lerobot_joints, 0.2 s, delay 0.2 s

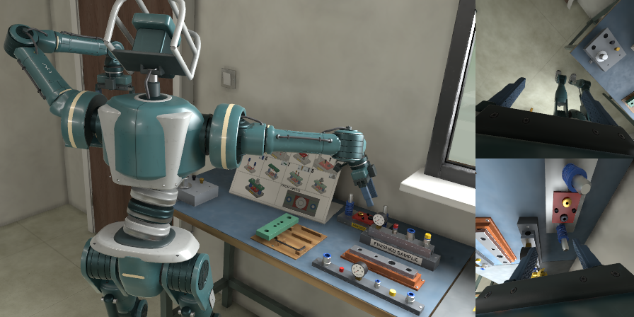R joints 90 85 -106 83 -115 81 107, 356 -664 929, -12 -45 -89, 97 -25 0, 70. L joints -16 133 31 116 131 -80 40, 365 268 1160, 0 0 -100, 0 -100 0, 110. Torso joints 427. Base. Camera -1138 -439 1597, 92 16 -36, 18 -98 5
{"right_j1.pos": 89.6, "right_j2.pos": 85.5, "right_j3.pos": -105.8, "right_j4.pos": 82.7, "right_j5.pos": -115.1, "right_j6.pos": 81.0, "right_j7.pos": 107.4, "right_grip.pos": 63, "left_j1.pos": -16.4, "left_j2.pos": 132.8, "left_j3.pos": 31.4, "left_j4.pos": 115.7, "left_j5.pos": 130.7, "left_j6.pos": -80.3, "left_j7.pos": 40.2, "left_grip.pos": 100, "t1.pos": 426.7, "forward.pos": 0.0, "left.pos": 0.0, "turn_left.pos": 0.0}

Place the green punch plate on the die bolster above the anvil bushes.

{"right_j1.pos": 86.0, "right_j2.pos": 95.0, "right_j3.pos": -104.9, "right_j4.pos": 106.4, "right_j5.pos": -114.1, "right_j6.pos": 73.6, "right_j7.pos": 98.0, "right_grip.pos": 63, "left_j1.pos": -16.3, "left_j2.pos": 132.8, "left_j3.pos": 31.4, "left_j4.pos": 115.7, "left_j5.pos": 130.7, "left_j6.pos": -80.3, "left_j7.pos": 40.2, "left_grip.pos": 100, "t1.pos": 426.7, "forward.pos": 0.0, "left.pos": 0.0, "turn_left.pos": 0.0}
